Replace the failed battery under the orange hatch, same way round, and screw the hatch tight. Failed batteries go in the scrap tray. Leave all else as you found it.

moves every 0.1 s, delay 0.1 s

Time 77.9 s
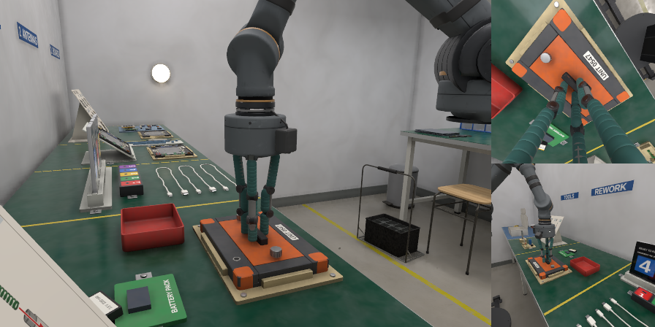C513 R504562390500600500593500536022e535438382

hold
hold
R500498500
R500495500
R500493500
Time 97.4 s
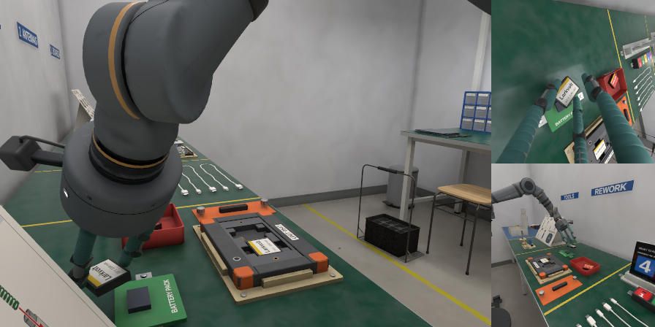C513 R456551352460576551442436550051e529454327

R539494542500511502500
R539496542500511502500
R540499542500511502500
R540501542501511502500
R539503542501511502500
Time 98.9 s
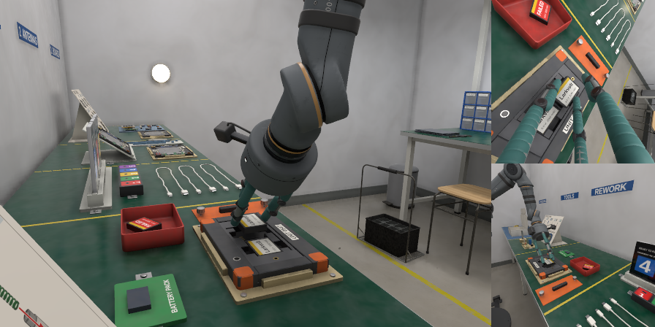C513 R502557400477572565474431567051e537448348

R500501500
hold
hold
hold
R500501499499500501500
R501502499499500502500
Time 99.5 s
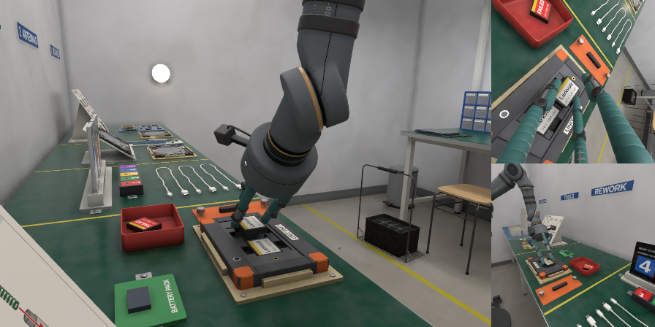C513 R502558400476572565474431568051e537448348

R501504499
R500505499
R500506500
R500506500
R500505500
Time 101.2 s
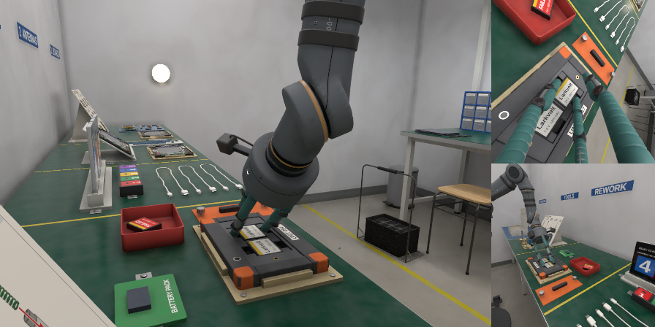C513 R502559400475572565475431568056e537448348

R499473507498491495500
R495476516496478489500
R492483525496464483500
R492488529498456480500
R492491529500453480486
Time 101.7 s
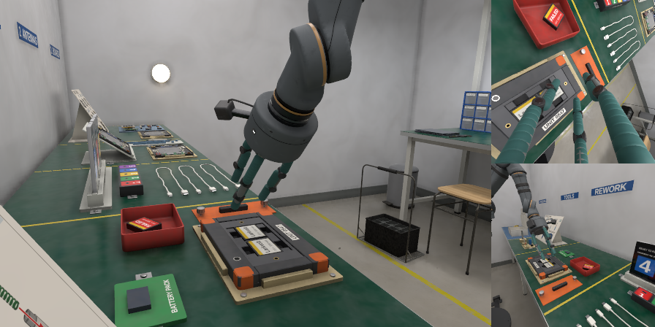C513 R499547408467581549437443553056e548433364

R493495526502452481500
R493498524503451483500
R494501524504451483500
R495503524506451483500
R494505523506449484500
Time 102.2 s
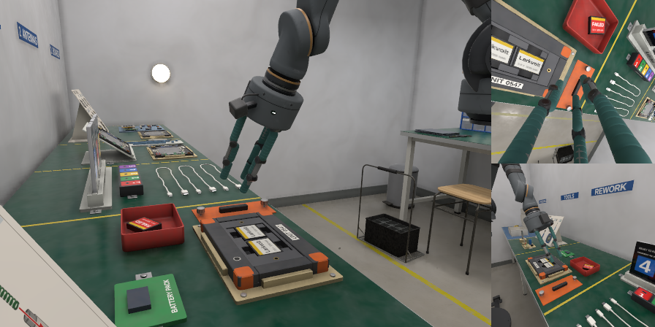C513 R496547421466591522408472474042e549432386

R494508521506448484500
R494511521505448485500
R495513521504448485500
R496514520503448485500
R497514519503448486500
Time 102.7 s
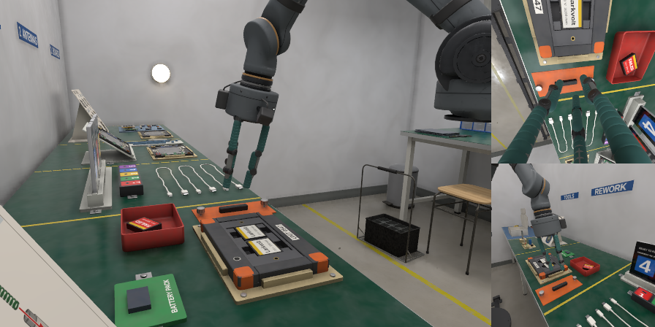C513 R494552433483599504468498405042e540441406

R498514516502454488500
R498513513501462491500
R499512508500476494500
R500512503500490498500
R500510500
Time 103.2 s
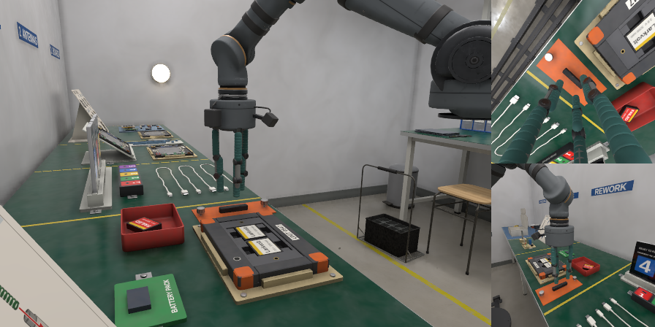C513 R493559440501600500535500406042e533452414

R499506500
R499503500
hold
hold
R500506500
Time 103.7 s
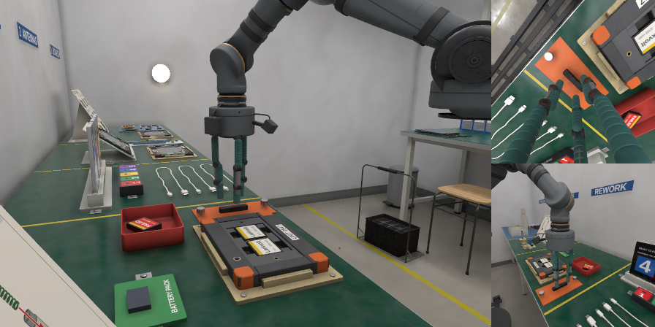C513 R493562440500600500535500406043e533453414

R500513500
R500516500
R500514500
R500507500
R500502500
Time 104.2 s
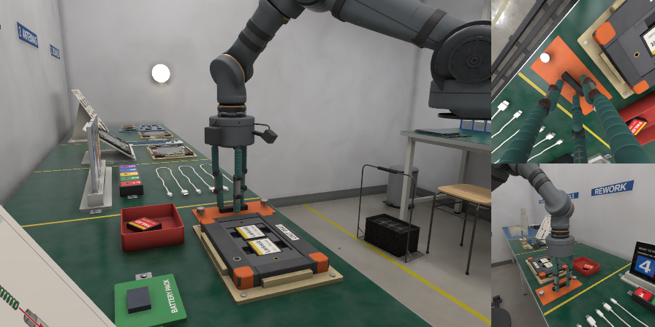C513 R493568440500600500535500406043e531456415

hold
R500500500500500500468
hold
hold
hold
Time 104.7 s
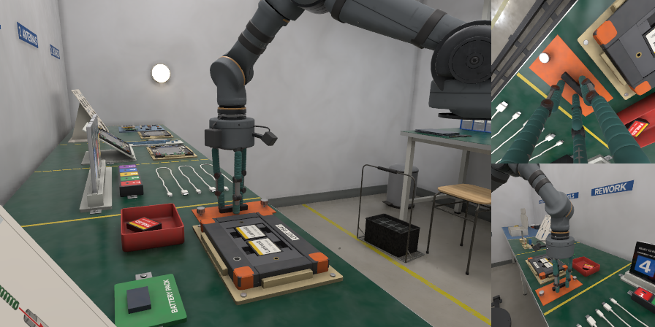C513 R492568440500600500535500406029e531456415

hold
hold
hold
hold
hold
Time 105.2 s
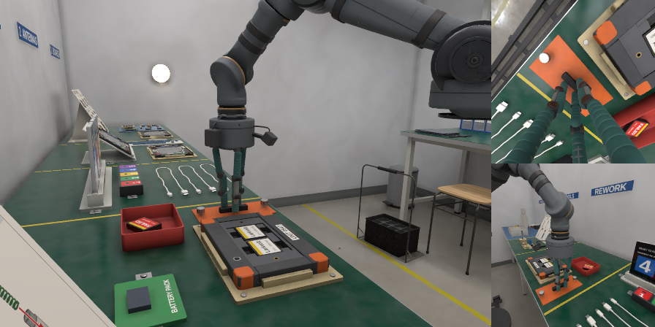C513 R492568440500600500535500406022e531456415

hold
hold
hold
R500491500
R500482500
R501475499500499500500
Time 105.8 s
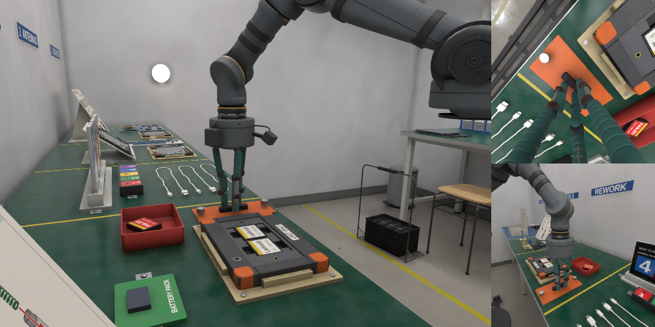C513 R492565440500600500535500406022e532454414

R501472498500497500500
R502477491500492499500
R503485485500487499500
R504492481500484500500
R505497480499482500500
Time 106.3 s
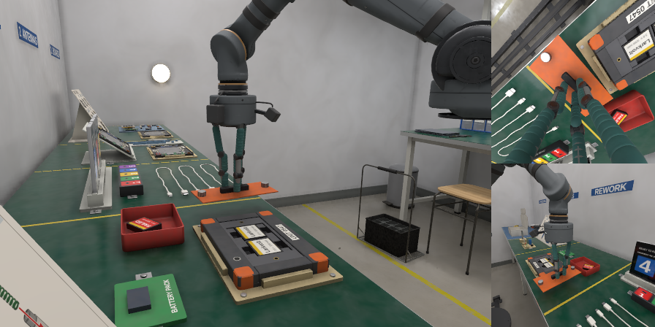C513 R493554436500600500548501413022e536446409

R505499480499482499500
R504499481500483499500e500494486
R504500480500483499500e501494485
R504499480500482500500e502494488
R505499481500482500500e502493489
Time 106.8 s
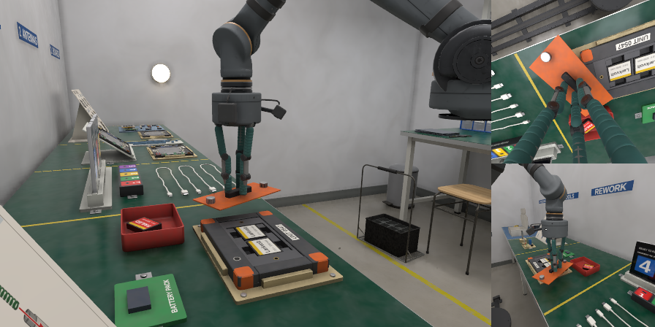C513 R496554425500600500575500434022e537442403

R505499481499483500500
R504500480499483499500
R504500481500483499500
R505500481500483500500
R505500481499483500500
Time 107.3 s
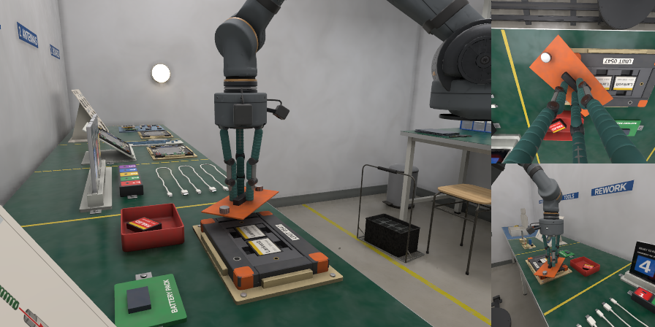C513 R498554414501600500593499462022e538439397

R505500480499482500500
R505500480500482499500
R504500480500483500500
R504500481500483500500
R505501481500483500500
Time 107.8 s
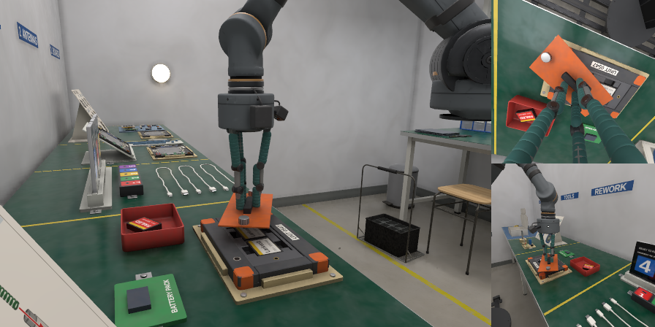C513 R501554403500600500600500495022e539436391

R505501480499482499500
R504500480499483499500
R504501482500483500500
R504504484500485500500
R503507487500489500500
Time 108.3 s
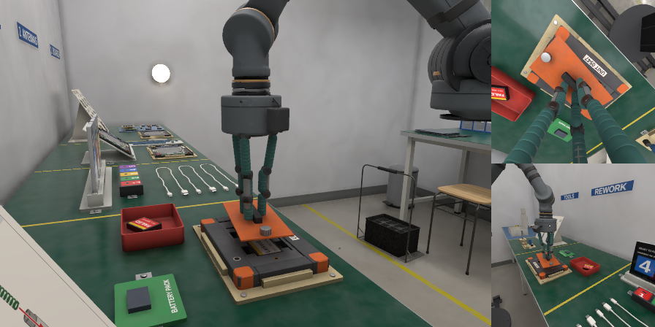C513 R503555393501600500596499528022e539435385

R502508493499494500500
R501507497
R500506500
R500504501
R500502500501500500500
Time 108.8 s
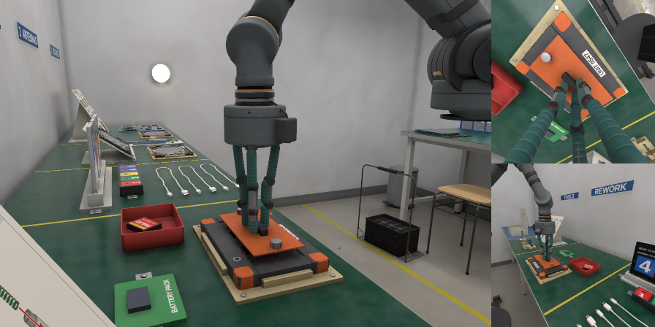C513 R504559390501600499594500535022e537437385

hold
R500500500
hold
hold
R501501500
R502503500501500500500
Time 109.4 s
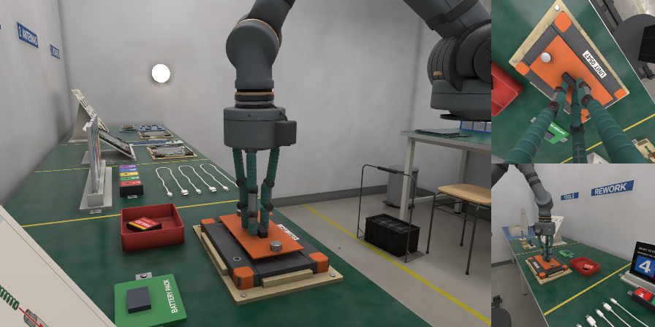C513 R504559390501600500594499535022e537437384

R502504500
R500504499
hold
R497501499
hold
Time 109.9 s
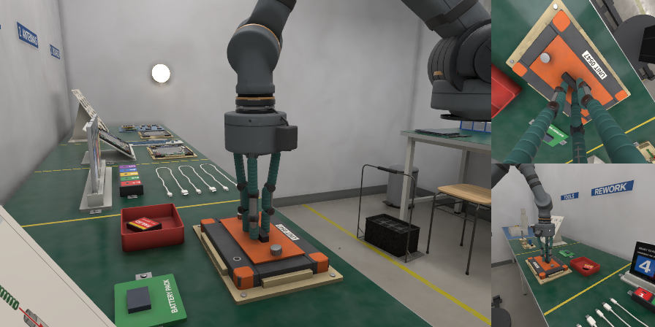C513 R504561390501600501594499535022e535438384

hold
hold
hold
hold
hold
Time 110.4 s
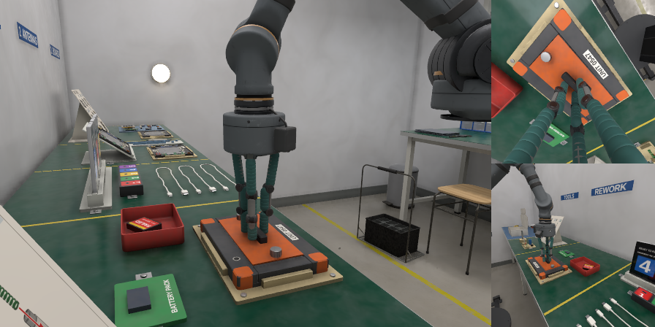C513 R503561390501600501594499535022e535438384

hold
R501500501499500501500
R501501501
R501504500
R500504499
hold
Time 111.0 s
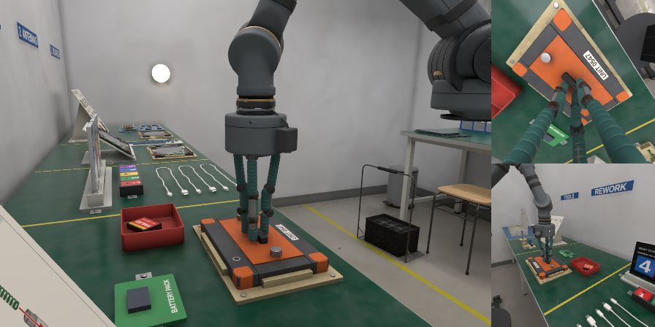C513 R504562390500600500594500535022e535438385

hold
R500500500
hold
hold
hold
R500500500500500500520
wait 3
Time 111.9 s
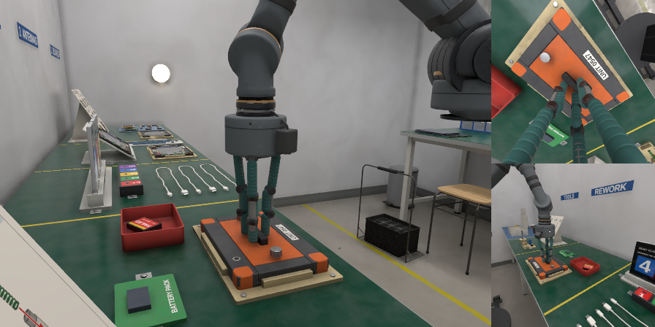C513 R504562390500600500594500535032e535438385

hold
hold
hold
R500495499
R500487498500499500500
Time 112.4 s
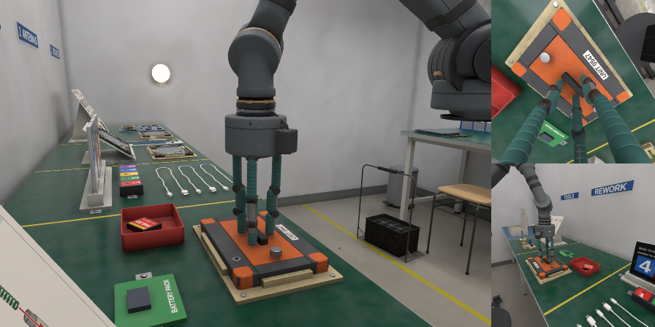C513 R504561390500600500594500535042e536438384

R505484490500490500500
R510486479500480500490
R514490470500473499500
R515495467500471499500
R513499472500475500500
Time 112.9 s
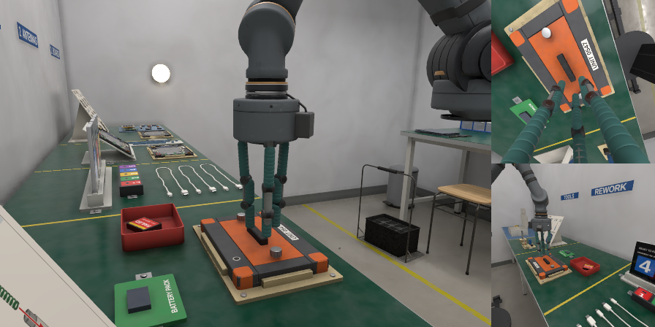C513 R509555378500600500574500567032e542432377

R509500481499481500500
R505500489499489500500
R502500496
hold
hold
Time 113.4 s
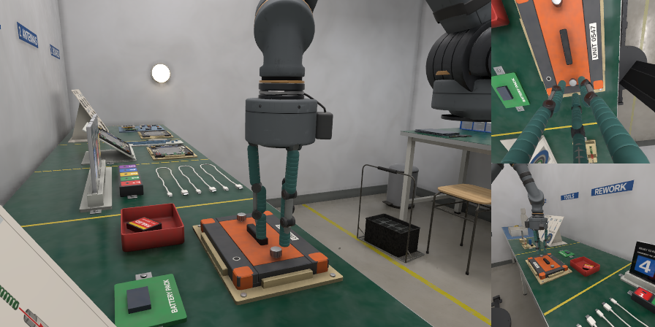C513 R512555372500600500560500580032e544431374

R500508500
R501515500
R501516500500500499500
R500513500
R500508500
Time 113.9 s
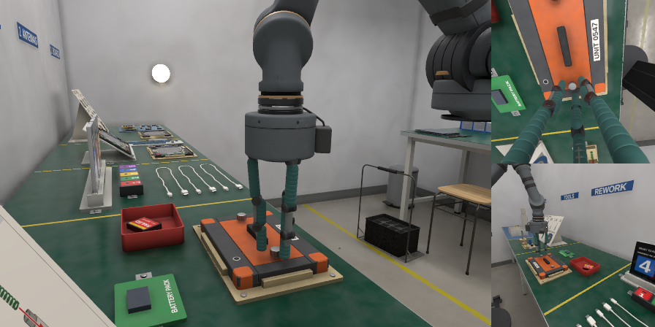C513 R512561372501600500561500580032e539435374

hold
hold
R500500500500500500474
R500500500
hold
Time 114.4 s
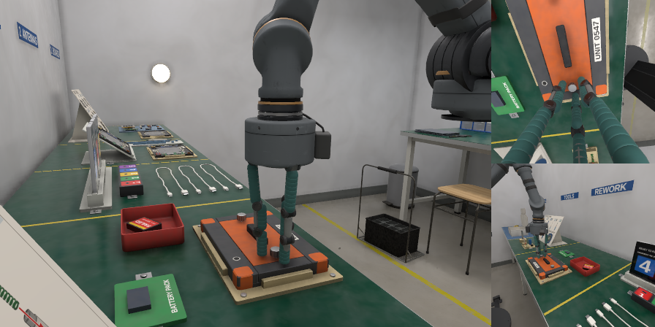C513 R512562372500600500561500580024e538435374

hold
hold
hold
hold
hold
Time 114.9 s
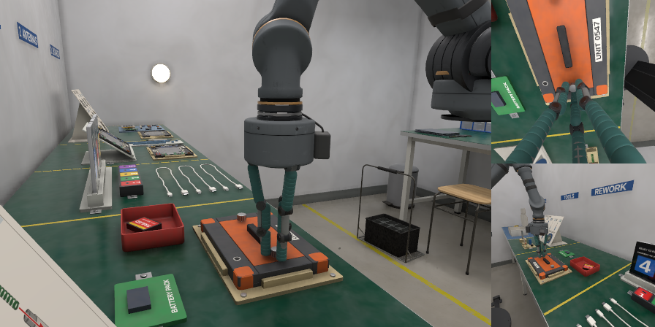C513 R512562372500600500561500580016e538435374

hold
R501500500
R501500500500504500500
R501500500500523500500
R501500500500544500500
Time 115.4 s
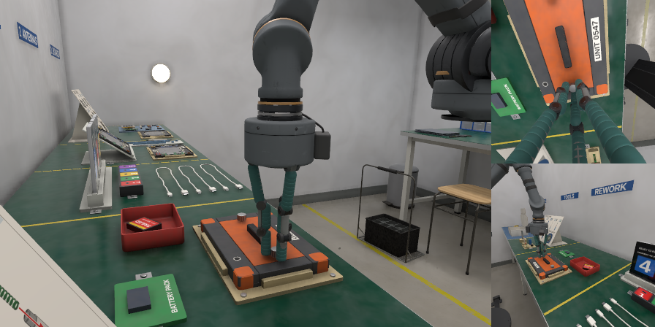C513 R512562372500600500571500570016e538435373

R501500500500554500500
R501500500500556500500
R500500500500556500500
R500500500500556500500
R500500500500556500500
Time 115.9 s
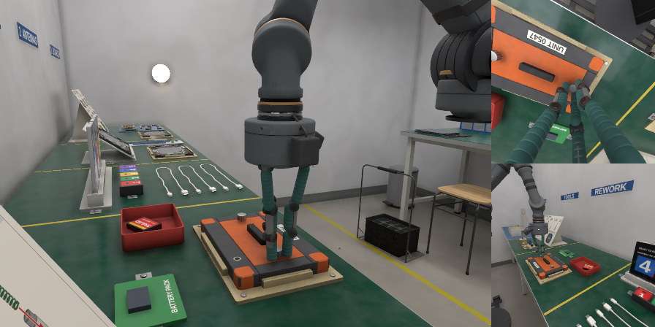C513 R512562372500600500597500475016e537435371

R500500500500556500500
R500500500500555500500
R500500500500555500500
R500500500500555500500
R500500500500555500500
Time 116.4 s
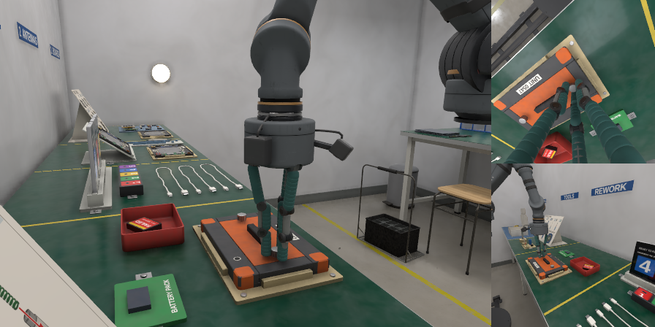C513 R512562372500600500526500404016e537435369

R500500500500556500500
R500500500500555500500
R500500500500555500500
R500500500500555500500
R500500500500555500500
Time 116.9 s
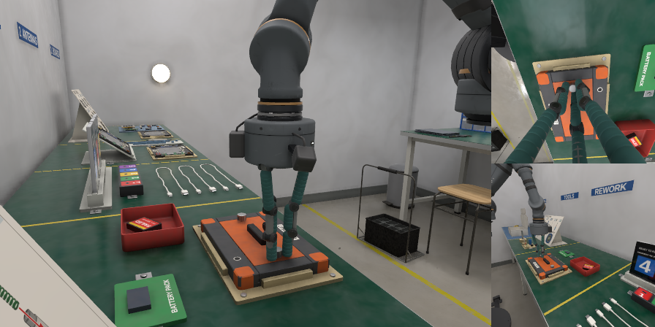C513 R512562372500600500429500429016e538435367

R500500500500555500500
R500500500500556500500
R500500500500555500500
R500500500500555500500
R500500500500556500500
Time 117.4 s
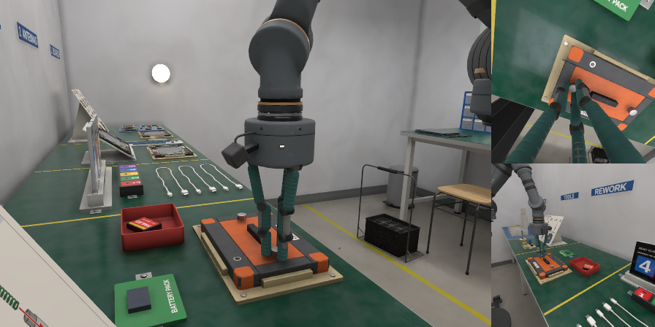C513 R512562372500600500403500526016e539436365

R500500500500555500500
R500500500500555500500
R501500500500555500500
R501500500500552500511
R501500500500532500500
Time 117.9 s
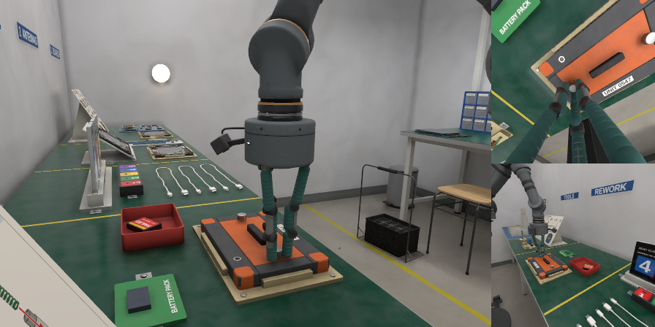C513 R512562372500600500472500596017e541437363

hold
R499499500500501500500
R499500500500496500500
R499500500500476500500
R500500500500456500500
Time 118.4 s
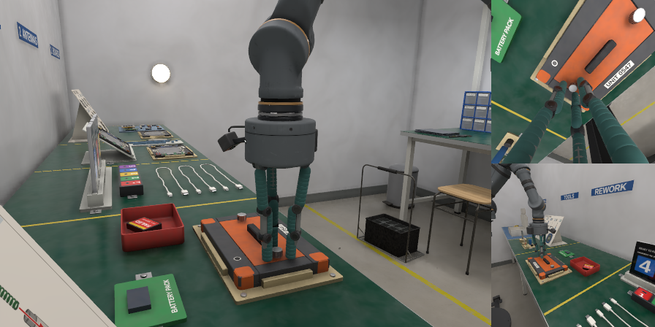C513 R512562372500600500467500594027e541437363

R500500500500447500500
R500500500500445500500
R500500500500444500500
R500500500500445500500
R500500500500445500500
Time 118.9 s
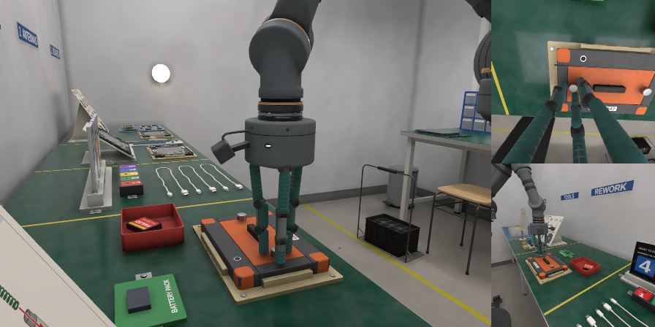C513 R512562372500600500402500520027e539436365

R500500500499445500500
R500500500499445500500
R500500500500445500500
R501500500500445500500
R500500500500445500500
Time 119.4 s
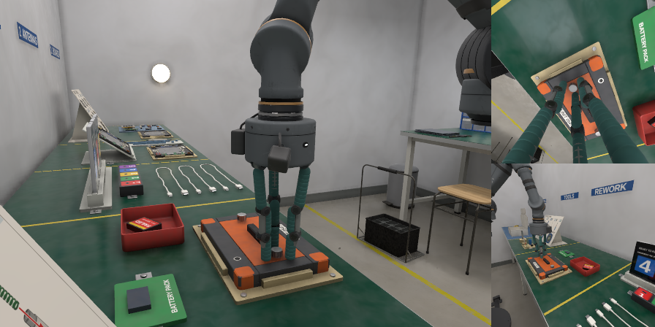C513 R512562372500600500434500425027e538435367

R500500500500445500500
R500500500500445500500
R500500500500445500500
R500500500500445500500
R500500500500445499500
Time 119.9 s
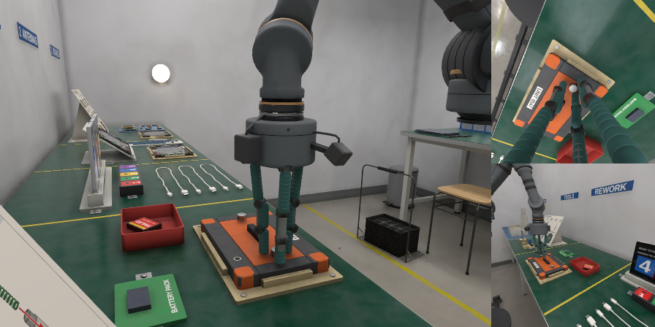C513 R512562372500600500531500405027e538434370

R500500500500445499500
R500500500500444500500
R500500500499444500500e500500501
R500500500500445500500
R500500499500445500500
